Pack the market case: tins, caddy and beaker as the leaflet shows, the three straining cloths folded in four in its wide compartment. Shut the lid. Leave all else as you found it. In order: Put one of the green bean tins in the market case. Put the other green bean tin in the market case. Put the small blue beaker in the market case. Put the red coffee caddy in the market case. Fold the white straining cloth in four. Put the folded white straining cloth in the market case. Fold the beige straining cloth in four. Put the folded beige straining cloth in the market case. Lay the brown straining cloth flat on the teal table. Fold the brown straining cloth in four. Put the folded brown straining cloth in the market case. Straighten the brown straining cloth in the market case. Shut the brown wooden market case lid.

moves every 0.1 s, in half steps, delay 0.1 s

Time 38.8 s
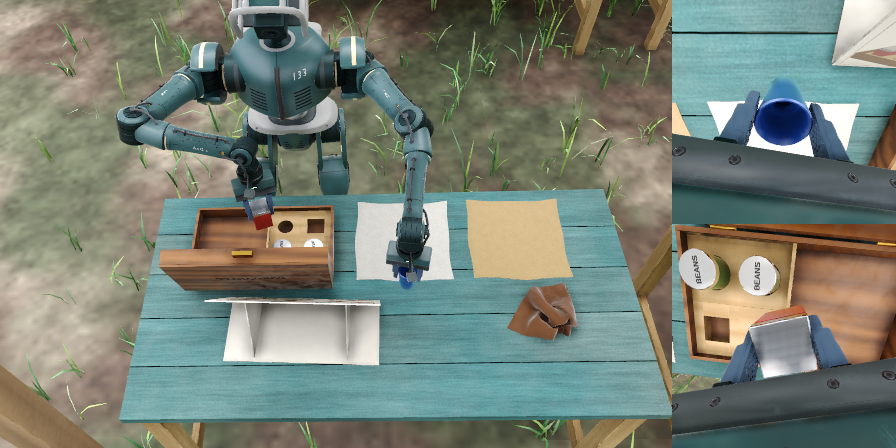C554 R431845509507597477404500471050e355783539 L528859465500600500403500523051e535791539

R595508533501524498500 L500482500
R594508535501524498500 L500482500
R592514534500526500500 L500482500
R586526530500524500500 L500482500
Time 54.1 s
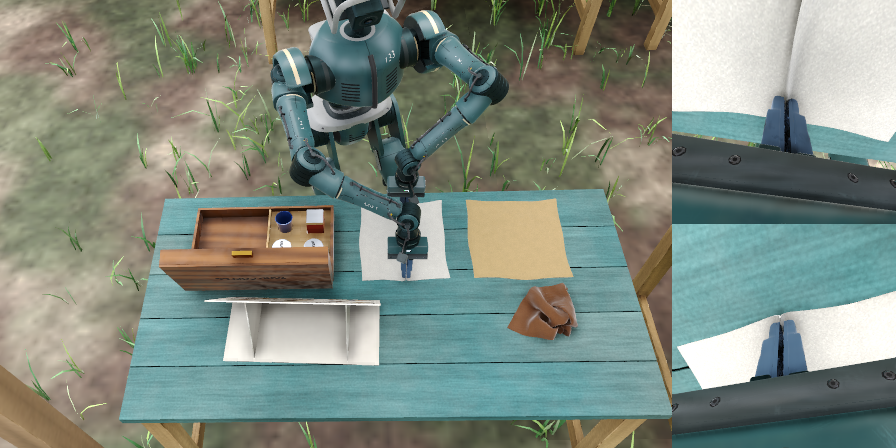C554 R530885480499596473400500504003e465807520 L533886543500600500400500504002e587784568

R557436497488500500500e549466508 L555436496491500499500
R570420498487500501500e558460514 L567420496490500501500
R568424499487500501500 L567422496490500501500
R566424498488500500500 L565422495488500500500
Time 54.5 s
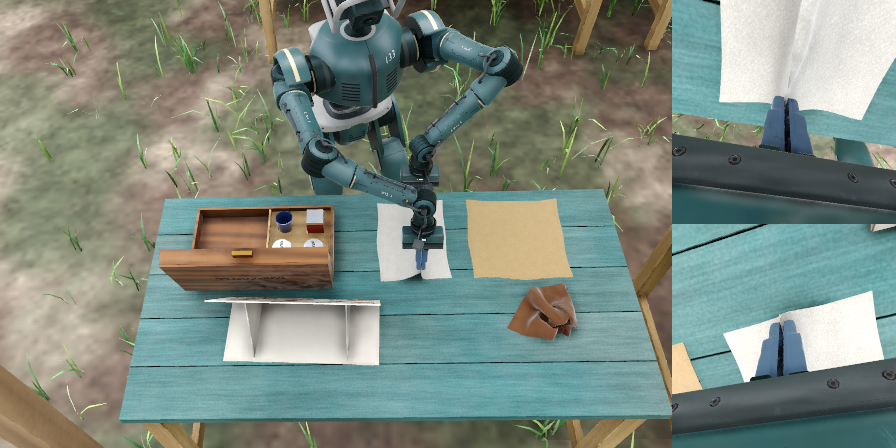C554 R542872480499594466400500504003e473801522 L544872542500600493400500504002e596776575

R566424498488500500500 L566424498488500500500e567476573
R568424499487500501500 L566424498490500501500e567486577
R560430499488500500500 L560428496490500501500
R524452499492500495500 L525450498493500493500
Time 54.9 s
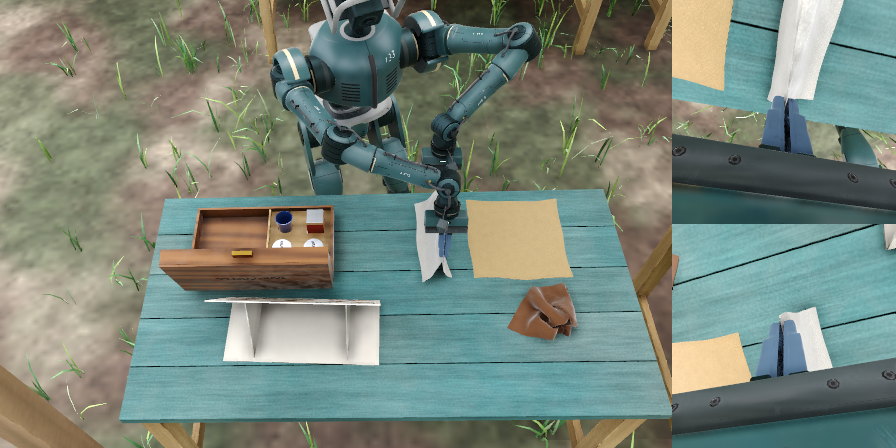C554 R556856479498590457400500504003e486795528 L559855541499599484400500504002e610769591

R481482500496500488500 L484480499496500488500
R442514498501500484500 L446512498503500485500
R422536502506500483500e392494456 L423536500506498483500
R421550504508500484500e393504466 L420550502509498482500
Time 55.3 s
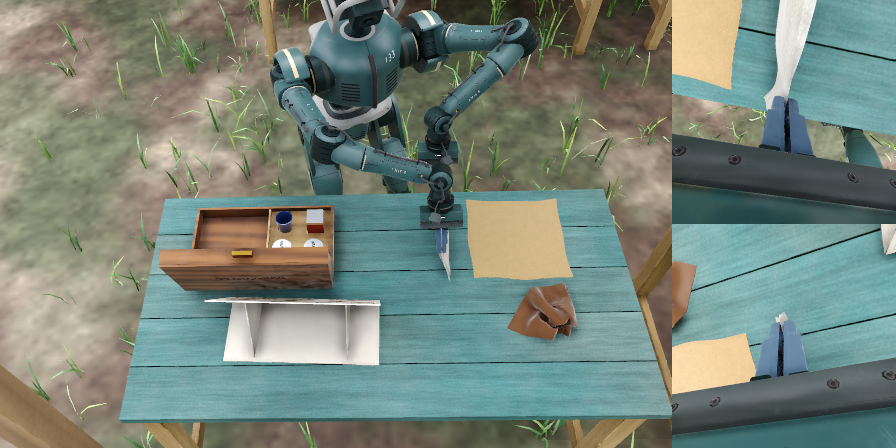C554 R550854479506589456400509504003e479792525 L553853541508598484400509504002e607765590

R428554504510498485500e404518475 L427554502508498484500
R437558505511498483500e414530482 L437556502508498484500
R444558502511498483500e421532489 L443560503508498484500
R444560502511498483500e425534494 L446560503510498485500
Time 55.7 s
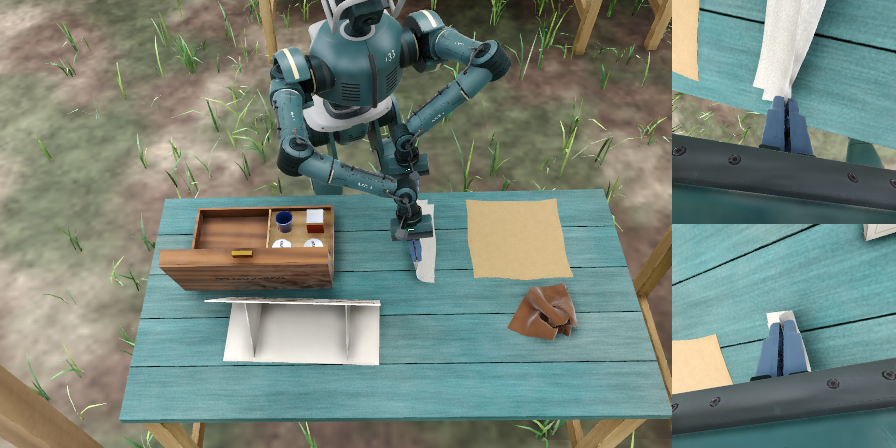C554 R535866480518591462402521504003e458795519 L538865542521597490402521503002e586768573

R447560501511498483500e430532497 L446560503510498485500
R448556502508498484500e433534504 L448556502508498484500
R451552502508498484500e435534508 L451552502506498483500e433570471
R457540500505498484500 L457540500504500483500e450574477
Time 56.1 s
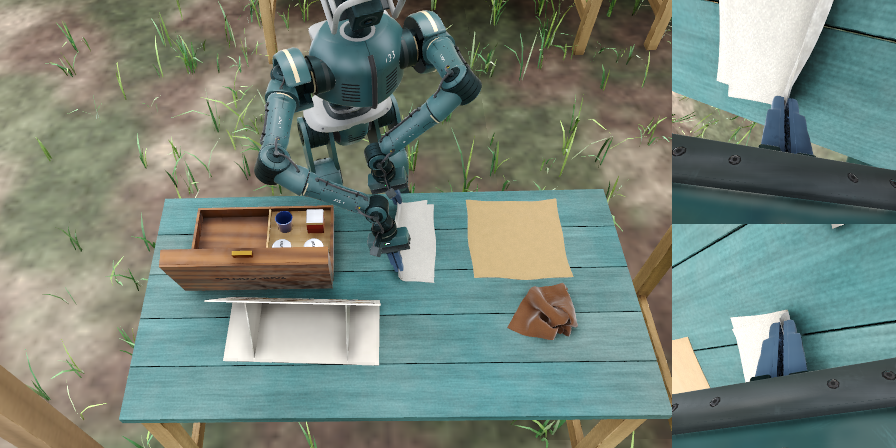C554 R524878481530590469406533504003e442802519 L527878542533594498406533503002e567779563

R466530501502500487500 L466532501502500487500e457558486
R480518501498500492500 L480518501498500492500e473532494
hold
hold
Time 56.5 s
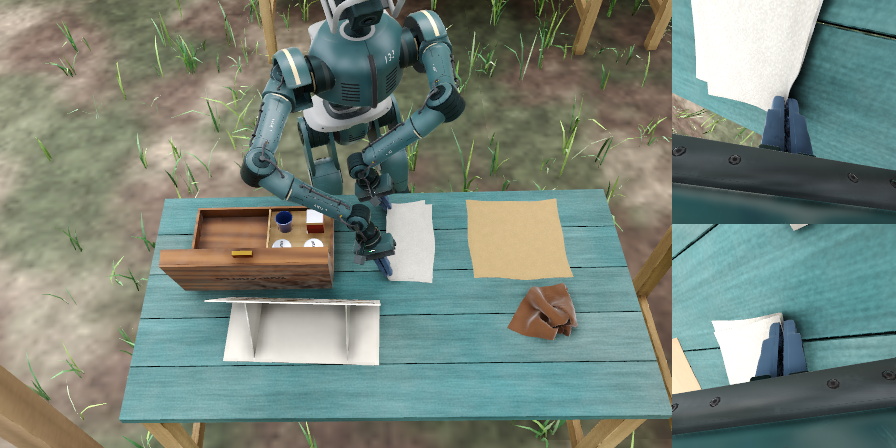C554 R517884481538588470409541504003e432807520 L520884542541591499409541503002e558791560

hold
hold
R490500501501500513528 L487502501502500516528e533518500
R477500502503498528500 L475500502504500531500e563528503
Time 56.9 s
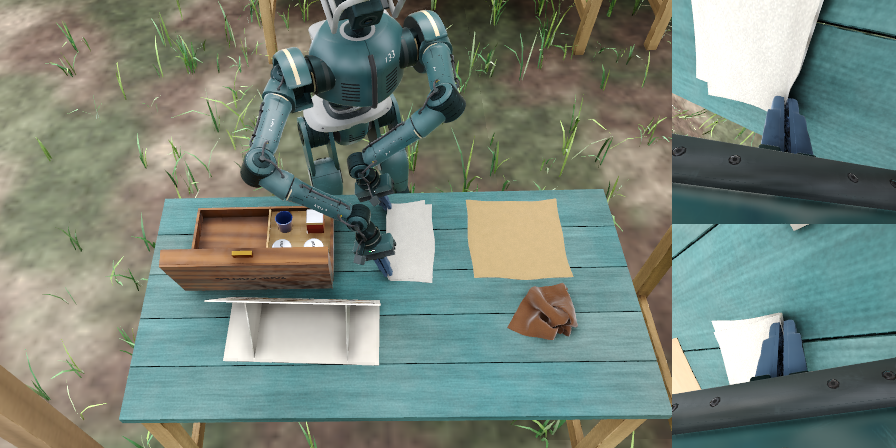C554 R516884481535589471407537504004e433806520 L519884543537593499407537504003e561793560

R466494501502498537500 L467490503503500540500e565514507
R461482501501500539500 L464472500501502539500e558500509
R472450506501500532500 L483442496501506532500e558478514
R492420509500496522500 L514422490500512522500
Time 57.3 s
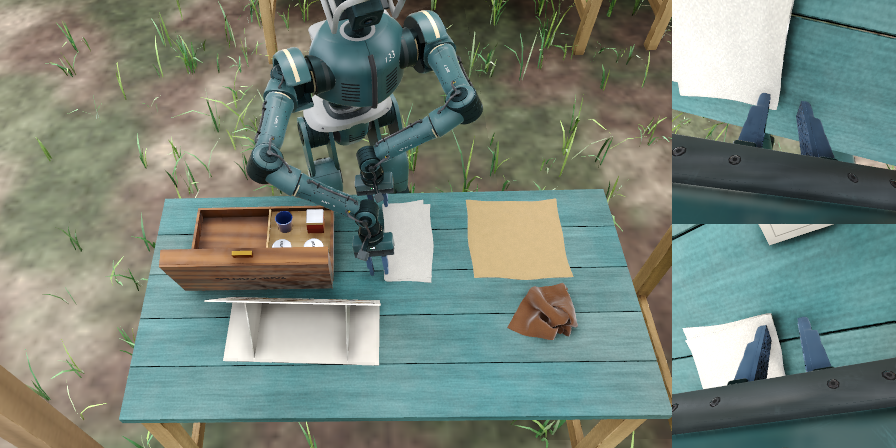C554 R510881481513595472401514504031e437802519 L513879543513599500401513505030e571795561

R507428519500472514500 L551434476499534516500
R511454527501446510500 L580460466497554512500
R514472530502432508500e485480505 L593478460498562511500
R516476534501430506500 L594482461498564511500
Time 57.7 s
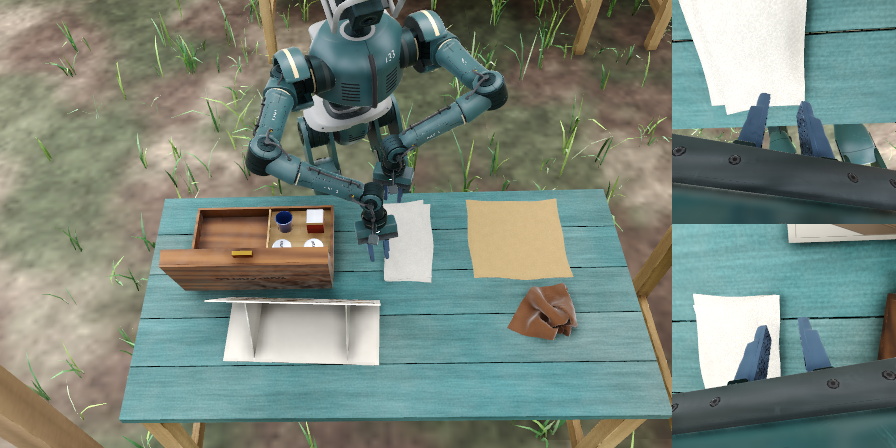C554 R512867487511596476405504470031e437793520 L528866536499600497408501539030e593789570

R515480539500430507500 L596482462496564509500
R515482539500430507500 L593484460496562509500e563504546
R515488543501430506500 L580488454496566509500
R513494546501432506500 L563492448495570511500
